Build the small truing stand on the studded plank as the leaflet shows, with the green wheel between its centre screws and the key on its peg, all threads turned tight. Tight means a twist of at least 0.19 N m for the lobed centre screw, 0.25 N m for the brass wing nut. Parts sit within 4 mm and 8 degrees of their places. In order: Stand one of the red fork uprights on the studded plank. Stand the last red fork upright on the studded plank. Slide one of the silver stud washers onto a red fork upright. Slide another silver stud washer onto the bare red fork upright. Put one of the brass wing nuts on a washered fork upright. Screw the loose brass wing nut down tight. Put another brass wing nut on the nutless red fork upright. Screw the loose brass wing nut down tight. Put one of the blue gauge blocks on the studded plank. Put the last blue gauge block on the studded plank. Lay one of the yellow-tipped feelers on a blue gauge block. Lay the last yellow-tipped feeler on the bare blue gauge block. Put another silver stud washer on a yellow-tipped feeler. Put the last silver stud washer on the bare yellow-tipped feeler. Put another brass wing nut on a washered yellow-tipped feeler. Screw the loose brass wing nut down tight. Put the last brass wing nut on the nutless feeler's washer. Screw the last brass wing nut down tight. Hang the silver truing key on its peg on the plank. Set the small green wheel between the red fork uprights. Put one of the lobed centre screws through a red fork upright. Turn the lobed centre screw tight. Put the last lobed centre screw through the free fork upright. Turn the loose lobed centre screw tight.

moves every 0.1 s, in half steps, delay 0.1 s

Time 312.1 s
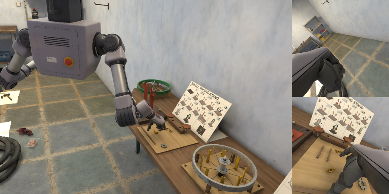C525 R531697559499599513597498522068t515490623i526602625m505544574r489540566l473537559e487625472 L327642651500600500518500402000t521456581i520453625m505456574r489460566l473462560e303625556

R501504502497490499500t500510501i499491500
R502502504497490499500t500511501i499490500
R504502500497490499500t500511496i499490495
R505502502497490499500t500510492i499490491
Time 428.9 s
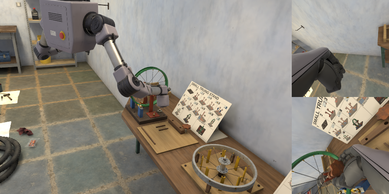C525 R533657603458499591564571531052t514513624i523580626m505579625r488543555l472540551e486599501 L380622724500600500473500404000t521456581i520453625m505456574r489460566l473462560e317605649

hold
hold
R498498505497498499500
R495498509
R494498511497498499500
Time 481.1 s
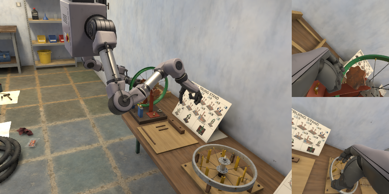C525 R565622514500600500600500509064t514507624i524586625m505587626r489540566l473538560e480606465 L503664669562505421425474439000t521456580i521449626m505457574r489460566l473463560e401616647

Li500504499
Li500502500
hold
hold
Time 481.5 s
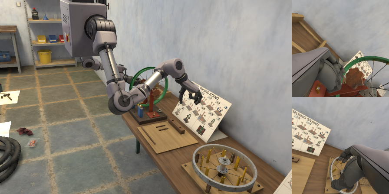C525 R565622513500600500600500509064t514507624i524586625m505587626r489540566l473538560e480606465 L501663670562505421425474439000t521456580i520454624m505457574r489460566l473463560e398615648

Lt499500507i501490503m500500504
Lt498508529i502474506m500495522
Lt495531542i504454503m500473543
Lt495549534i504455499m500448544
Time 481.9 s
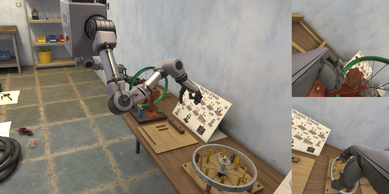C525 R565622514500600500600500509064t514507624i524586625m505587626r489540566l473538560e480606465 L501663670562505421425474439000t520458599i522438628m505456589r489460566l473463560e398615648

Lt496548515i504464495m500445527
Lt499528501m500463508
Lt500512498m500483500
Lt500504499
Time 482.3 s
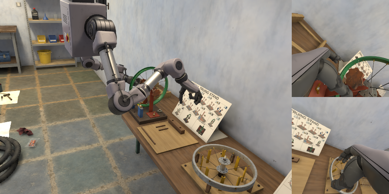C525 R565622514500600500600500509064t514507624i524586625m505587626r489540566l473538560e480606465 L501663670562505421425474439096t515510623i526398626m505396625r489460566l473463560e398615648

hold
hold
hold
L500494500490504516500t500499500i500501500m500502500
L501490497479508532500t500495501i500504500m500506500
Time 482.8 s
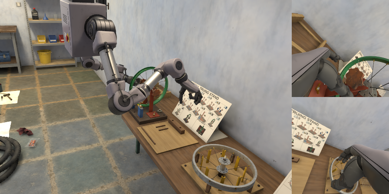C525 R565622514500600500600500509064t514507624i524586625m505587626r489540566l473538560e480606465 L501663670562505421425474439096t515512623i526397625m505394625r489460566l473463560e398615648

L500486496472508539500t500492501i499506500m500509500
L499488494470508540500t500490501i499506499m500510500
L499490494470510540500t500490500m500511500
L502488495472510539500i500505499m500505500
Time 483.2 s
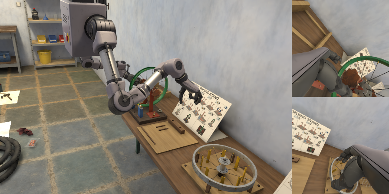C525 R565622514500600500600500509064t514507624i524586625m505587626r489540566l473538560e480606465 L501661669556505417431447450085t515504624i525406627m505403625r489460566l473463560e397615648

L502488495473510541500t500495500m500505500
L499488494473510541500t500495500i500504500m500504500
L501488493470510540500t500495500i500501500m500502500
L501490493473510537500t500487500i500504500m500505500r500499498l500500498
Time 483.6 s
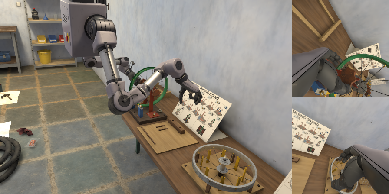C525 R565622514500600500600500509064t514507624i524586625m505587626r489540566l473538560e480606465 L501658668548503412450419470069t515495624i524411626m505411625r489460566l473463560e404614651

L505494487482506524500t500499500i500499500m500501500r500499500l500499500
L509496481493504510500i500501500
L510500478r500500501l500500501
L511500482t500498500m500502500
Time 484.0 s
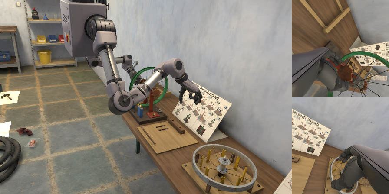C525 R565622513500600500600500509064t514507624i524586625m505587626r489540566l473538560e480606465 L502657665545500411462409481064t515492624i524412626m505413625r489459566l473462560e408614650

L506500489t500495500i500504500m500505500
Lt500494500
L500500500t499500500i500504500m500505500
Li500504500m500505500
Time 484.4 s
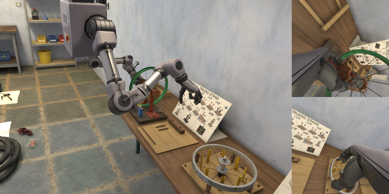C525 R565622514500600500600500509064t514507624i524586625m505587626r489540566l473538560e480606465 L503657663545500410462410481058t516489624i524416626m505417625r489460566l473462560e409614649

Li500505500m500505500
Li500505500m500499500
Lt500499500i500500499m500501500
Lt501486499i500506499m500506499r500500499l500500499
Lt502473496i499512498m500513497r500500497l500500497
Lt503464492i499518497m500517495
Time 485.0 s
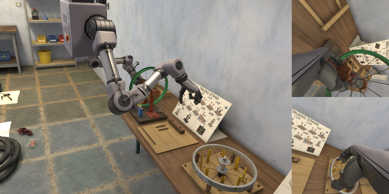C525 R565622514500600500600500509064t514507624i524586625m505587626r489540566l473538560e480606465 L503657663544500410462410481054t515489624i524420625m505420625r489460565l473462559e409614649

Lt503466492m500517495r500500497
Lt503465492i498519497m500519495r500500497l500500498
Lt504465492l500500498
Lr500500497l500500498
L500500500501500497500m500518495l500500498
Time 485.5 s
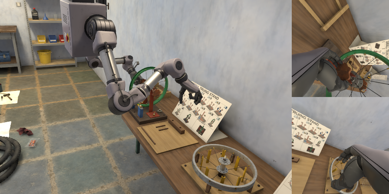C525 R565622514500600500600500509064t514507624i524586625m505587626r489540566l473538560e480606465 L503657663545500410462410481052t514488624i523421625m505421625r489459561l473462555e409614649

L500500500507500486500r500499497l500499498
L500500500514500474500
L500498500517500466500t503464491r500499498l500499498
L500498500518498463500
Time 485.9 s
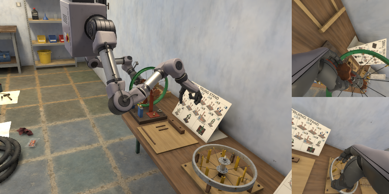C525 R565622514500600500600500509064t514507624i524586625m505587626r489540566l473538560e480606465 L503657663544500410453415477052t516488624i523421625m505422625r488459558l473462553e407615649

L501498502518498463500r500499498l500499498
L503498501518500463500
L503498501520500462500
L503498501519498465500t500465491r500499500l500499500
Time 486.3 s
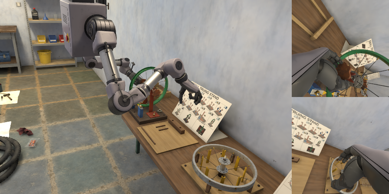C525 R565622513500600500600500509064t514507624i524586625m505587626r489540566l473538560e480606465 L503657663544500410432435466051t517487624i523420625m505422625r488458556l472461551e403615648

L501498502513498474500
Lt498466491
L503494503
hold
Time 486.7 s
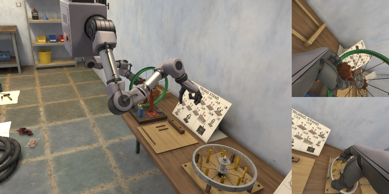C525 R565622513500600500600500509064t514507624i524586625m505587626r489540566l473538560e480606465 L502658662545500411425446462051t519487624i524420625m505423625r488457556l472460551e402615648

L503494503500500500500t497474495i499515498m500512497
L503494503492500517500t499491499i500505500m500504499
L503494503484500532500t500501500i500499500m500499500
L503496501487500526500
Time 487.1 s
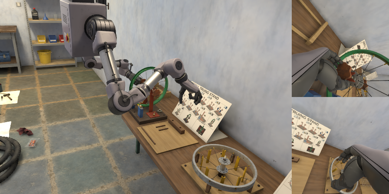C525 R565622513500600500600500509064t514507624i524586625m505587626r489540566l473538560e480606465 L503657663545500411431436465054t515488624i524419626m505420625r488457556l472460551e402615648

L499498507494500511500t503500500i500499500
L485500529t502500500i500499500m500501500
L468500554t501502500i500497500m500499500
L446502551t500506500i501494500m500495500r500501503l500501502
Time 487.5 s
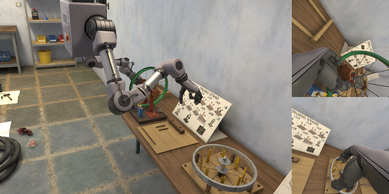C525 R565622514500600500600500509064t514507624i524586625m505587626r489540566l473538560e480606465 L500657668545500411435432467056t518490624i524417625m505420625r488457556l472460551e402613652

L426502531t498505500m500494500r500503506l500501504
L405502517t497502500i500498500r500503507l500501504
L395500520i500501500r500502506l500501505
L398500522r500500504l500501504
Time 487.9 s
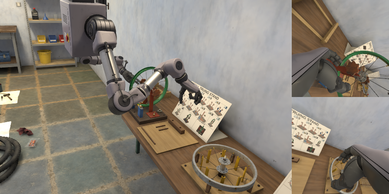C525 R565622514500600500600500509064t514507624i524586625m505587626r489540566l473538560e480605465 L482657674545501411435432467065t516494624i524413625m505414625r489460563l473461556e387608658

L418500518t499499500r500500503l500501503
L453500508l500501502
L481500502
hold
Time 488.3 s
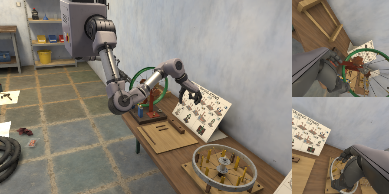C525 R565622514500600500600500509064t514507624i524586625m505587626r489540566l473538560e480605465 L471657676545500411435432467064t515493624i524414625m505414625r489460566l473462559e378604661

hold
hold
hold
hold
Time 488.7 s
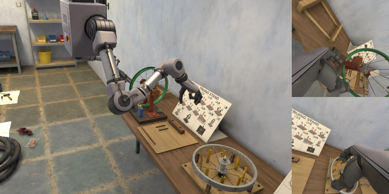C525 R565622514500600500600500509064t514507624i524586625m505587626r489540566l473538560e480606465 L471657676545500411435432467064t515493624i524414625m505414625r489460566l473463559e378604661

hold
hold
hold
hold
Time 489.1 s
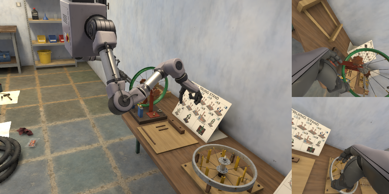C525 R565622514500600500600500509064t514507624i524586625m505587626r489540566l473538560e480606465 L471657676545500411435432467064t515493624i524414625m505414625r489460566l473463559e378604661

done
